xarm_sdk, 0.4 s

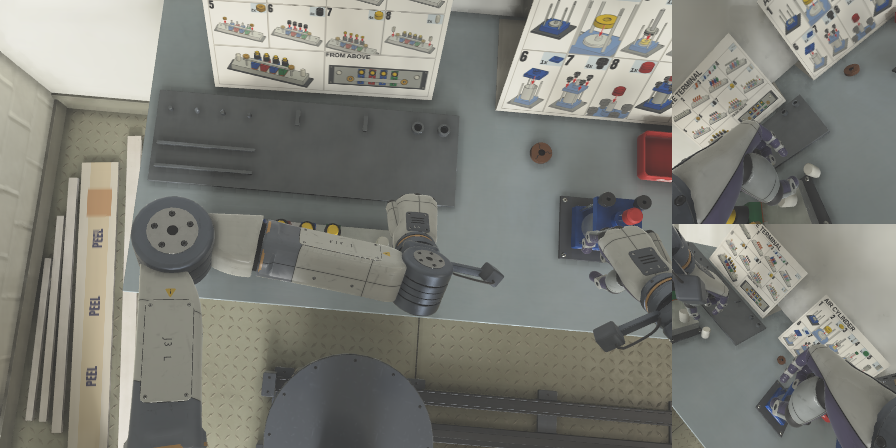R 437 -294 232, 0 0 -100, 95 30 0, 14, tips 15 26 124, 15 67 125, 6 43 74, -10 40 66, -22 39 60. L 485 -46 112, 0 1 -100, -100 0 0, 19, tips 15 -23 124, 15 -71 125, 6 -44 75, -10 -41 66, -21 -39 60. Camera 325 86 1078, 16 0 -99, 9 -100 1
right.set_servo_cartesian([437.4, -294.1, 232.1, 179.9, -0.2, 107.3])
right.set_gripper_position(121)
right.move_thumb(14.9, 26.5, 124.0)
right.move_index(15.1, 67.0, 125.1)
right.move_middle(6.1, 43.4, 74.1)
right.move_ring(-9.9, 40.5, 66.1)
right.move_little(-21.6, 38.7, 59.6)
left.set_servo_cartesian([485.4, -46.1, 112.4, 179.8, 0.5, -89.9])
left.set_gripper_position(170)
left.move_thumb(14.7, -23.1, 123.9)
left.move_index(15.5, -70.6, 125.3)
left.move_middle(6.1, -43.9, 74.6)
left.move_ring(-9.8, -40.6, 66.3)
left.move_little(-21.4, -38.7, 59.8)

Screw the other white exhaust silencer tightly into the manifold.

right.set_servo_cartesian([437.5, -293.1, 232.4, 179.9, -0.2, 107.3])
right.set_gripper_position(122)
right.move_thumb(14.7, 26.4, 123.9)
right.move_index(14.8, 66.7, 125.1)
right.move_middle(5.7, 43.8, 74.3)
right.move_ring(-9.9, 40.7, 66.0)
right.move_little(-21.6, 39.2, 59.3)
left.set_servo_cartesian([485.7, -54.3, 70.9, 180.0, 0.2, -89.9])
left.move_thumb(14.9, -23.1, 123.8)
left.move_index(15.3, -70.7, 125.3)
left.move_middle(6.0, -43.9, 74.5)
left.move_ring(-9.8, -40.6, 65.8)
left.move_little(-21.2, -38.6, 59.8)
